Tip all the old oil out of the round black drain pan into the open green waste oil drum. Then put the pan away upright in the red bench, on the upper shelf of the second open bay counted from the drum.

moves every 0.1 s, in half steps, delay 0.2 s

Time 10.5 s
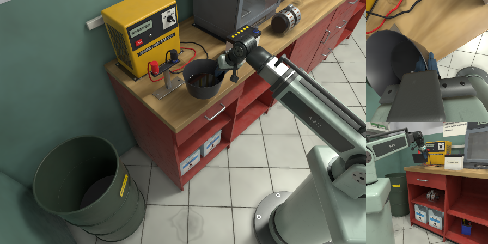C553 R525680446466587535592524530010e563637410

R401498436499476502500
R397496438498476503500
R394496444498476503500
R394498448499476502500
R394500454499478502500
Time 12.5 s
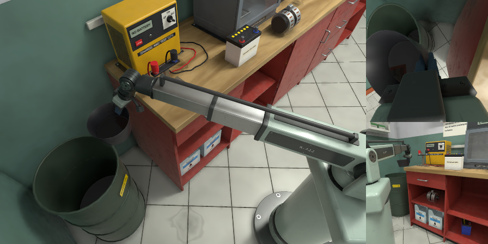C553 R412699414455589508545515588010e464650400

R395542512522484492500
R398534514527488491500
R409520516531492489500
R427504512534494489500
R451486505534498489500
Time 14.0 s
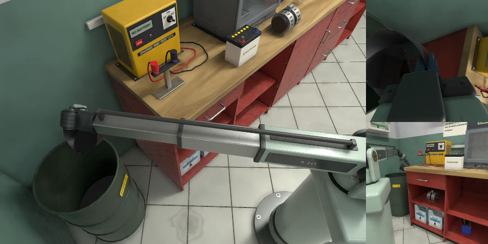C553 R373700413476570568524437574010e413660371

R491484473525500491500
R492484474525500494500
R491486473525500494500
R490488470525500491500
R490488470525502491500
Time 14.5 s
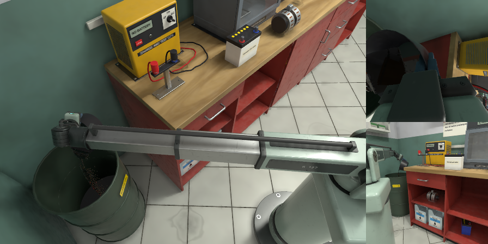C553 R371695406480553582519420557010e408664358

R490488467525500491500
R489488469525500491500
R490490467526500492500
R488492463526500492500
R488490460527500491500
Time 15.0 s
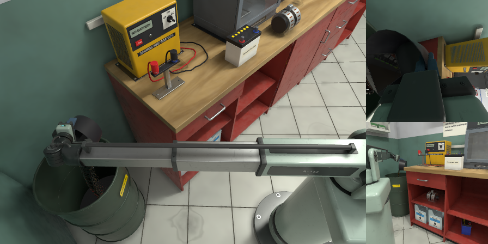C553 R369692398484534593512408536009e403671345

R486490459530500490500
R484492452533500490500
R484492452534500489500
R484492449534500489500
R484496452533500490500
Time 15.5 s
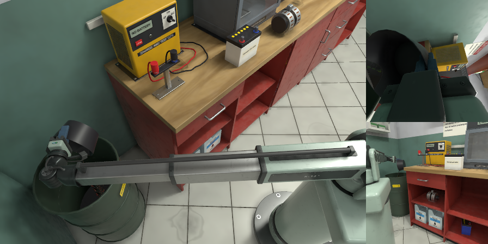C553 R365690387486509599504401510009e399682332

R488500460527502491500
R489498469521502493500
R493498482512500497500
R499500494
R502500501501500498500
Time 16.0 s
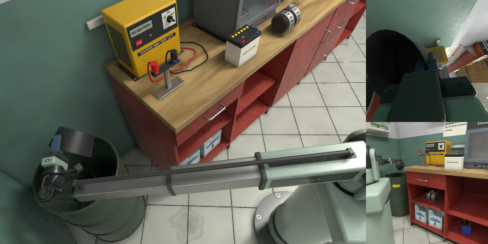C553 R361689376486486598496401485009e394694322

R500502500
hold
R500500500
hold
hold
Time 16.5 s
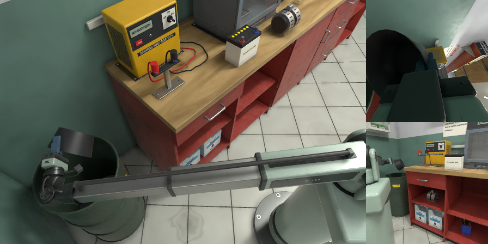C553 R362689376486485598495401484009e394695321

hold
hold
R506500512492500501500
R512502524481500505500
R523502533473500509500
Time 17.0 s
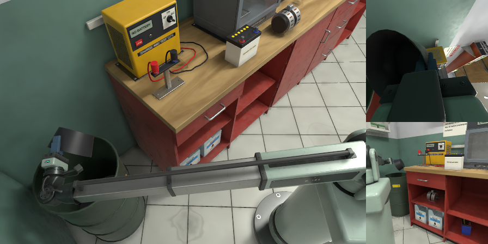C553 R362689376486486598495401485009e394695321

R531506532467502513500
R541508529465504513500
R547510524462504513500
R554512519463504512500
R560512514462506513500
